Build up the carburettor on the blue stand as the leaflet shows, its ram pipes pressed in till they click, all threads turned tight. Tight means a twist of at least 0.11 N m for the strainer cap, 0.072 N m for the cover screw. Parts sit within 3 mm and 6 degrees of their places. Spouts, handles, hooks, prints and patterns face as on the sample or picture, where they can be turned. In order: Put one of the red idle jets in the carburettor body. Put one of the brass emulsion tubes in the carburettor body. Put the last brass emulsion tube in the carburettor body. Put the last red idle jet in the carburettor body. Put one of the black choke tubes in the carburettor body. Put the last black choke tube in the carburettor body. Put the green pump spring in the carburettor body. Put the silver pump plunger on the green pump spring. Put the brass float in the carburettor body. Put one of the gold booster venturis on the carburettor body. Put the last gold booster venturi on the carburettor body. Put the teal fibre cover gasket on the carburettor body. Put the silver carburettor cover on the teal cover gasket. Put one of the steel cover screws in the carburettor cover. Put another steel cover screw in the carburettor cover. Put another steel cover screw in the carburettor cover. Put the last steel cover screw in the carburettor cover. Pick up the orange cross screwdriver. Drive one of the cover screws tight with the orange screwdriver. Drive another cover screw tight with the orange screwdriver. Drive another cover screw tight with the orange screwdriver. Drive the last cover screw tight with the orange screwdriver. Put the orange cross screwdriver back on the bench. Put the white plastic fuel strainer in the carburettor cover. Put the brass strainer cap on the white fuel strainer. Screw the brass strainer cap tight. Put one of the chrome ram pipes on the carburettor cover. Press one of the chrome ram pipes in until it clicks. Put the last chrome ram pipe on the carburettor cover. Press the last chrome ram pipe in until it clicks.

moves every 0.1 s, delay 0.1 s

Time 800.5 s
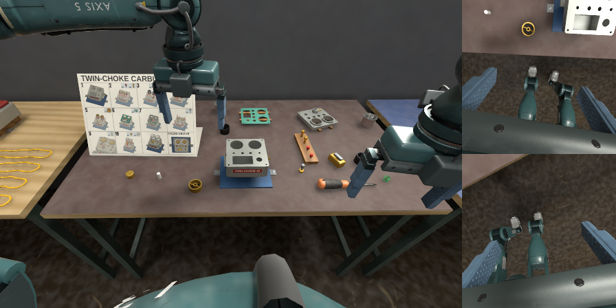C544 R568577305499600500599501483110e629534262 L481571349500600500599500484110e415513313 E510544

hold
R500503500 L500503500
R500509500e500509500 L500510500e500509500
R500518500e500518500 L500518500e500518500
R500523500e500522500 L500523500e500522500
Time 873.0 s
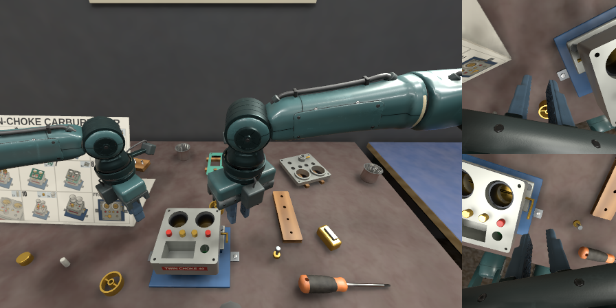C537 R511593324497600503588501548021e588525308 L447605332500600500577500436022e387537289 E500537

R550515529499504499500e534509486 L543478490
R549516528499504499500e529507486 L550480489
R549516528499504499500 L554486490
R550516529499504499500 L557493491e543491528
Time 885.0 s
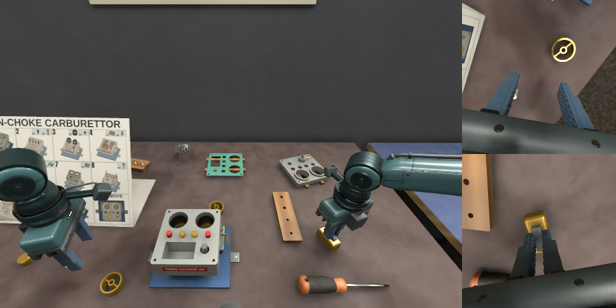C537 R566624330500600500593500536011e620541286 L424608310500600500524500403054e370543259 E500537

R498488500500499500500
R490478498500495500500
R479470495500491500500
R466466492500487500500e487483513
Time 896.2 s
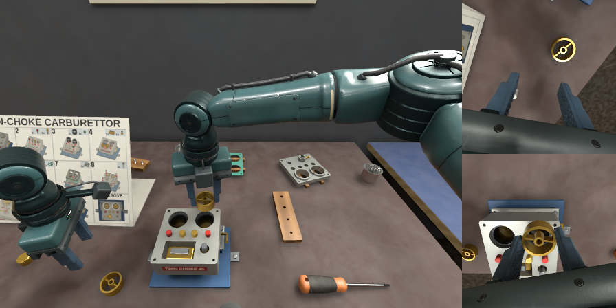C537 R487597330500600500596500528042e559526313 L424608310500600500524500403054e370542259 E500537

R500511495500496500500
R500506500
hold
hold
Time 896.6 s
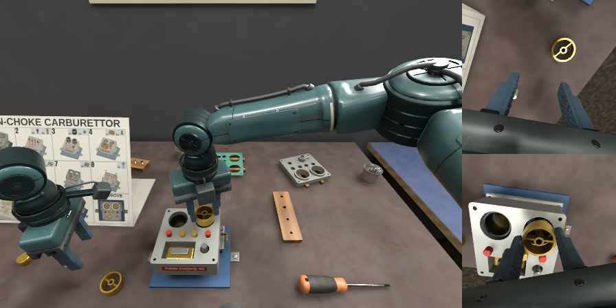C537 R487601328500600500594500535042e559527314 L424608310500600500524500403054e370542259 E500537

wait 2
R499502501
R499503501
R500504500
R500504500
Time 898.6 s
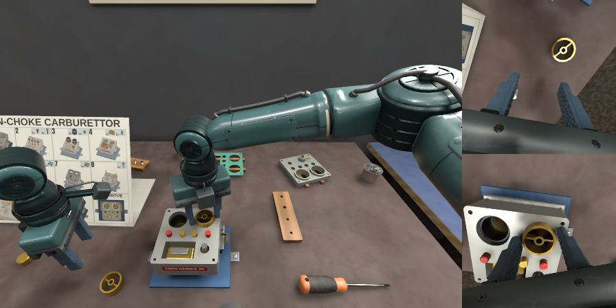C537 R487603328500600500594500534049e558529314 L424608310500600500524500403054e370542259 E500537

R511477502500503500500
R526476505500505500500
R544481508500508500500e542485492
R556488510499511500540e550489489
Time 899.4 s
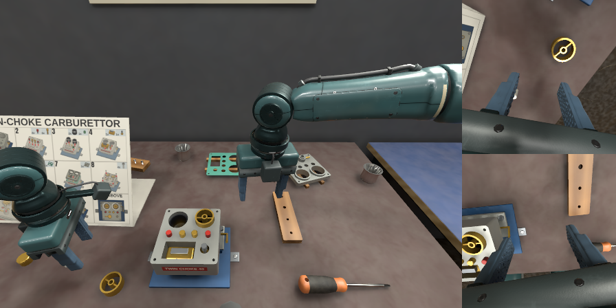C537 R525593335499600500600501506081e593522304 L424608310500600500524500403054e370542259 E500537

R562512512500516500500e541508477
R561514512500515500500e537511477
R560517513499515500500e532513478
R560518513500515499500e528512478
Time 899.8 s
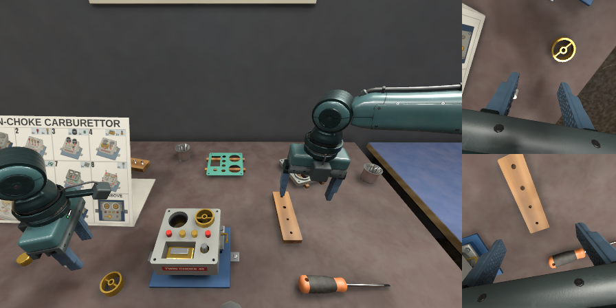C537 R553599341499600500598501482096e610527294 L424608310500600500524500403054e370542259 E500537

R560517512500514499500e524512479
R559514512500512500500e521510479
R558513511500511500500e517510482
R548510509500508499500e512506486
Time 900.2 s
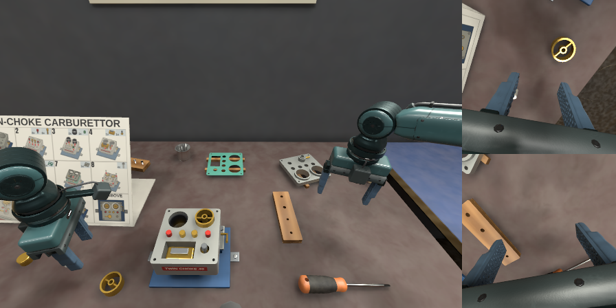C537 R579606346499600500593501463096e620532285 L424608310500600500524500403054e370542259 E500537

R532507506500505499500
R517503504
R506501501
hold
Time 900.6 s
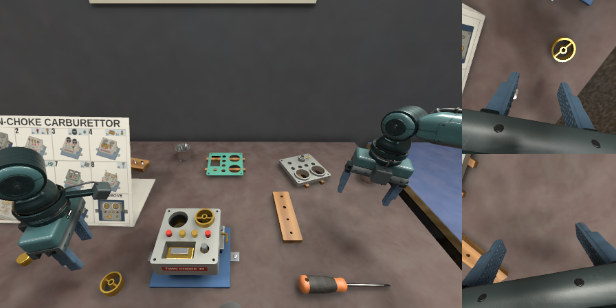C537 R589608347500600500591500459096e622533283 L424608310500600500524500403054e370542259 E500537

hold
hold
R500500501500501500500
R499500501
R499500500500500500500
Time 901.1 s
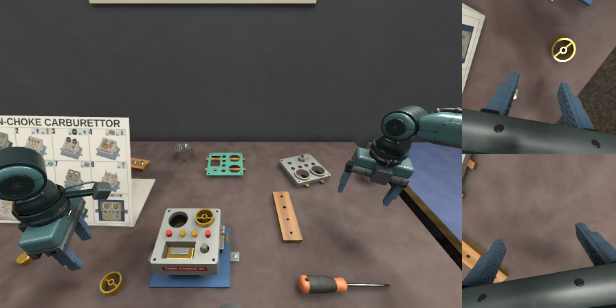C537 R588608348500600500591500458096e621533283 L424608310500600500524500403054e370542259 E500537

hold
R500500500
hold
B500500501
B501504508
B503510522
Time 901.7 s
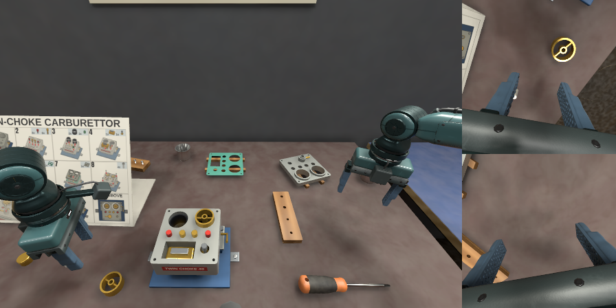C537 R588608348500600500591500458096e621533284 L424608310500600500524500403054e369542258 E500537

B506518539
B507524552
B508528561
B509530566
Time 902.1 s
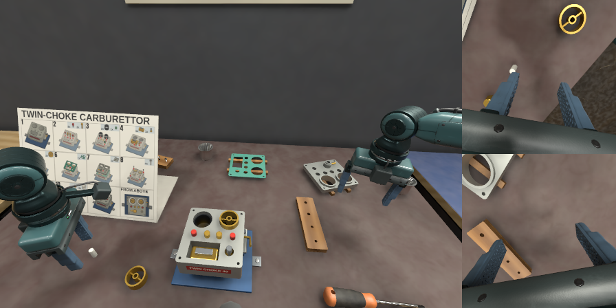C537 R588608348500600500591500458096e618533286 L424608309500600500524500403054e368542256 E500537

B509531568
B508530565
B507528560
B506522549
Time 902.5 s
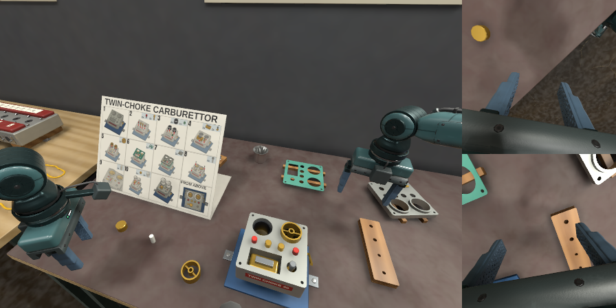C537 R588608348500600500591500458096e619533286 L424608310500600500524500403054e368542256 E500537

B505516536
B503509521
hold
hold
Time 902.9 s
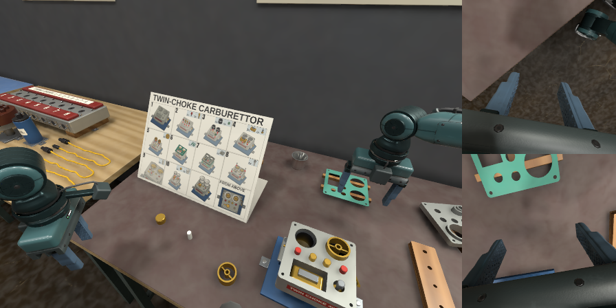C537 R589608348500600499591500458096e622533283 L424608310501600500524500403054e371542258 E500537

hold
hold
hold
hold
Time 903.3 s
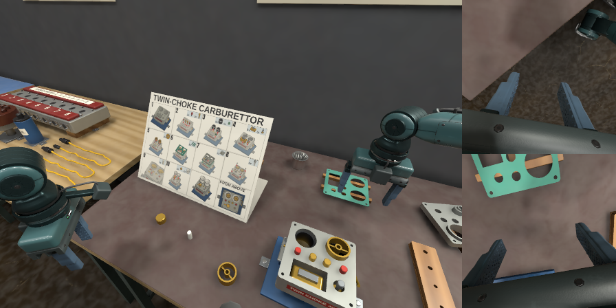C537 R588608348500600500591500458096e622533283 L424608310500600500524500403054e370542259 E500537

hold
L508502500
L520504499
L536506499
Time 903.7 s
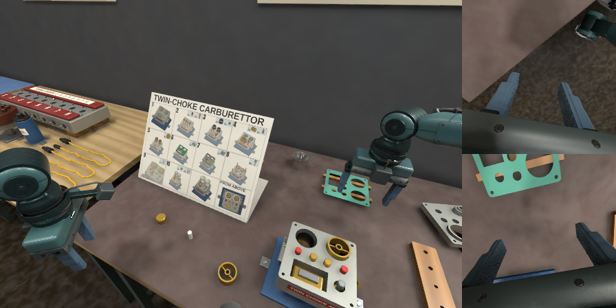C537 R588608348500600500591500458096e622533283 L428608309500600500524500403054e371542262 E500537

L550509499
L558510498
L561511497e538502556
L562511498e544502556
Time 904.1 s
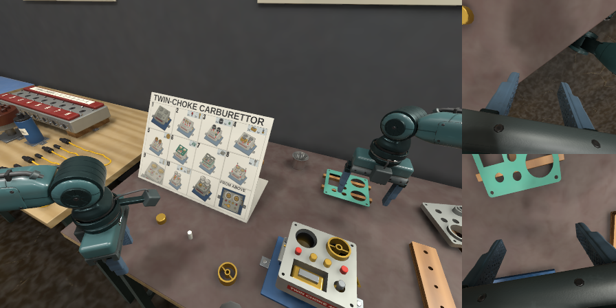C537 R588608348500600500591500458096e622533283 L453613309500600500524500403054e383543285 E500537

L562511499
L562511499
L561511498
L559510498
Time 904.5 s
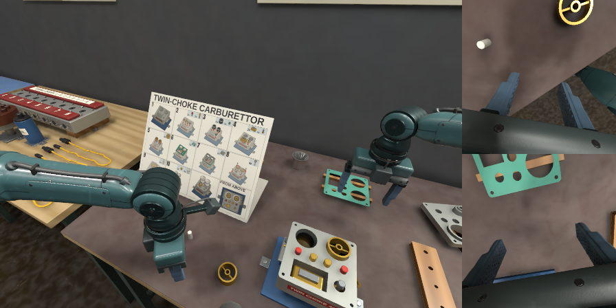C537 R588608348500600500591500458096e621533283 L480618308500600500524500403054e407547305 E500537

L555509499e555508523
L541507500
L525504500
L511501500
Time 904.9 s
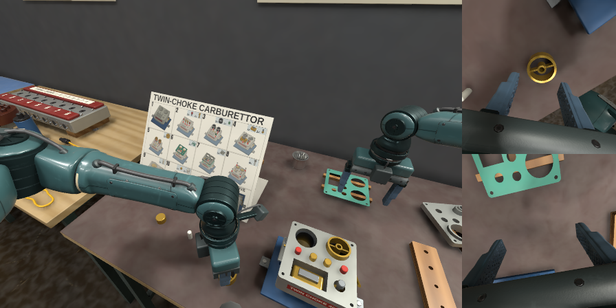C537 R588607348500600500591500458096e621533283 L498621308500600500524500403054e425550312 E500537

hold
hold
hold
L499504501
L500507501
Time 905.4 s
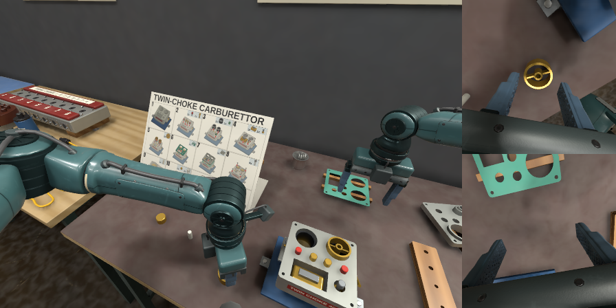C537 R588607348500600500591500458096e621533283 L499621308500600500524500403054e426550312 E500537

L500510501500501500500
L500512501
L500512500
L500511500
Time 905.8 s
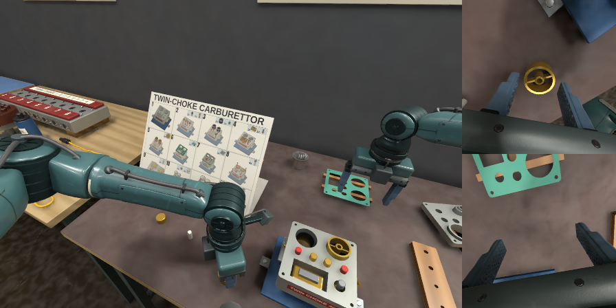C537 R588607348500600500591500458096e621533283 L499625309500600500523500403054e426553312 E500537

L500508500
L500505500
hold
hold
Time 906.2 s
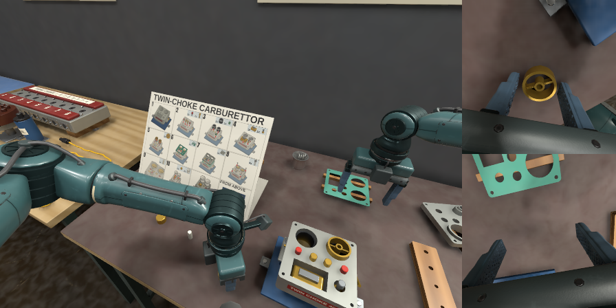C537 R588607348500600500591500458096e621533283 L499629308500600500523500403054e427555312 E500537

L500500500500500500460
L500500500500500500460
L500500500500500500460
L500500501500500500490
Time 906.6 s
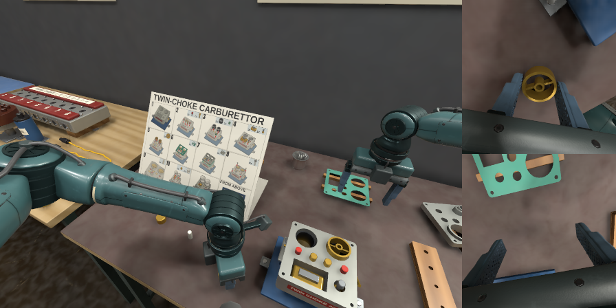C537 R588607348500600500591500458096e621533283 L499629308500600500523500403043e427555312 E500537

L500500500500500500490
L500500500500500500490
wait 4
L500494500
L502485500500499500500
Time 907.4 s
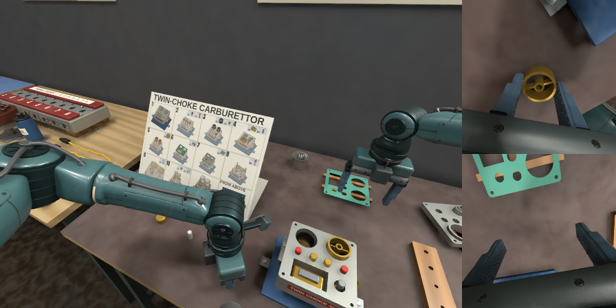C537 R588607348500600500591500458096e621533283 L499628309500600500523500403042e426554312 E500537

L510472502500496500500
L520461504500493501500
L529454507500491501500e527477506
Re500499500 L537452508500489500500e534474505
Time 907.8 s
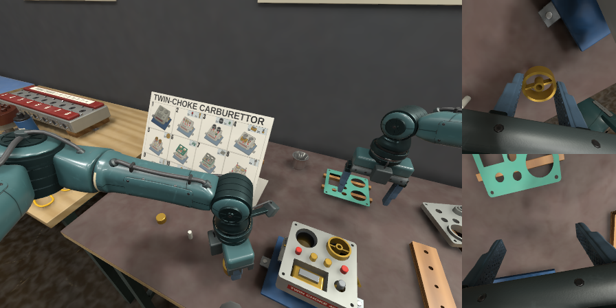C537 R588608348500600500591500458096e621533283 L505615310499600500530500405042e433547314 E500537

L543456509500487500500
L548462509500486500500
L552472509500487499500
L551487507501490499500
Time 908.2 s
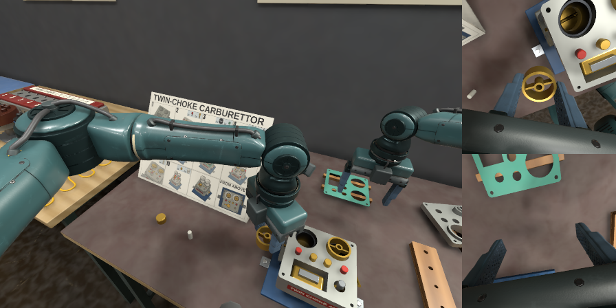C537 R588608348500600500591500458096e621533283 L525596314499600500549500413042e453539314 E500537

L541503505501492500500
L528515503500495500500
L514517503500498499500
L504513502501499499500
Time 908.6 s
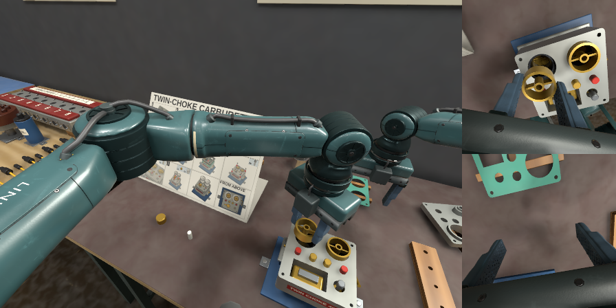C537 R588608348500600500591500458096e621533283 L541598316499600499557500418042e467542311 E500537

Le500498500
L499502500
hold
hold
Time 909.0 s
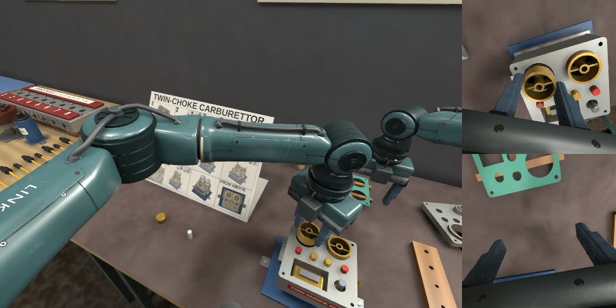C537 R588607348500600500591500458096e621533283 L541600316500600500558500418042e467540311 E500537

hold
L500502500
L500503500
L500504500
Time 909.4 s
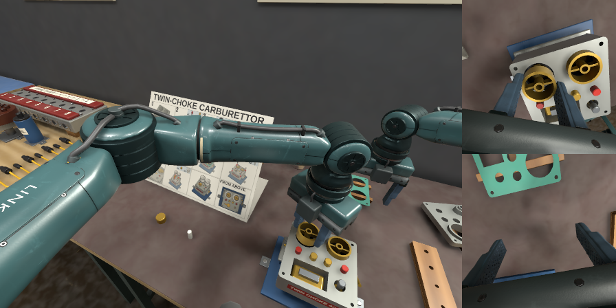C537 R588607348500600500591500458096e621533283 L541601316500600500558500418042e467541311 E500537

L500505500
L500505500
L500500500
hold
hold
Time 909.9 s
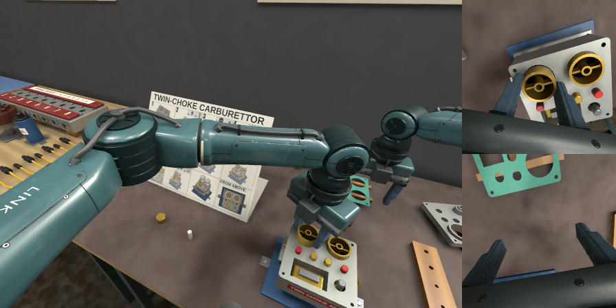C537 R588607348500600500591500458096e621533283 L541602316500600500558500418042e467542311 E500537

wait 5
L501500500
L501500501
hold
L500501500
hold
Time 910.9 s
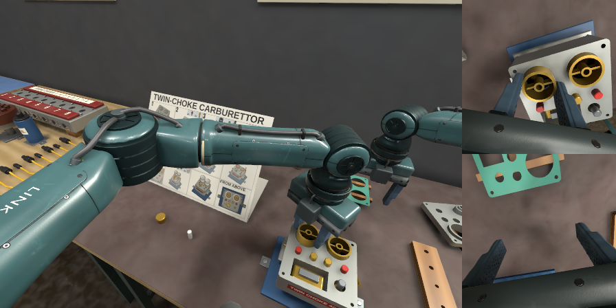C537 R588607348500600500591500458096e621533283 L542602317500600500558500418042e467542311 E500537

L500502500
L500503500
L500503500
L500503500
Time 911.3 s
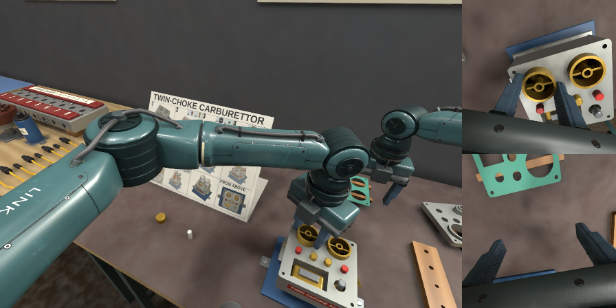C537 R588607348500600500591500458096e621533283 L542603317500600500558500418042e467542311 E500537

L500502500
L500501500
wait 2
L500500500500500500510
L500500500500500500507
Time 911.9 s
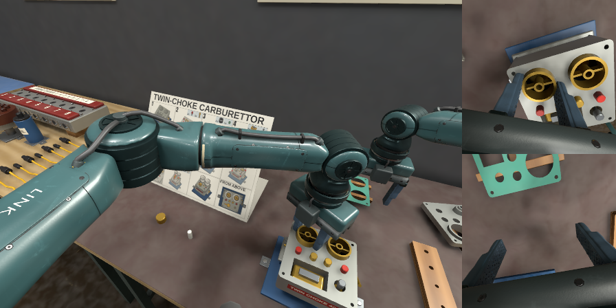C537 R588607348500600500591500458096e621533283 L542604317500600500558500418042e467543311 E500537

hold
hold
R501501502 L500499500
R504504507 L500493500
